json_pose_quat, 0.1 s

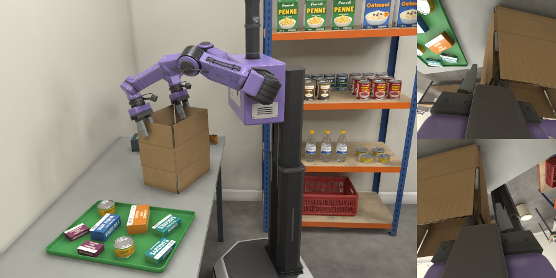R 334 -210 273, -26 22 -94, -64 -77 0, 42. L 517 7 273, -26 22 -94, -64 -77 0, 42. Base. Camera 455 1507 777, -12 -93 -35, -99 15 -4
{"right": {"position": [0.334, -0.210, 0.273], "rotation": [0.059, -0.926, 0.335, 0.162], "gripper": 0.042}, "left": {"position": [0.517, 0.007, 0.273], "rotation": [0.060, -0.925, 0.337, 0.163], "gripper": 0.042}, "base": [0.000, 0.000, 0.000]}

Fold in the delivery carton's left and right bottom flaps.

{"right": {"position": [0.338, -0.206, 0.281], "rotation": [0.046, -0.931, 0.337, 0.131], "gripper": 0.082}, "left": {"position": [0.523, 0.002, 0.293]}}
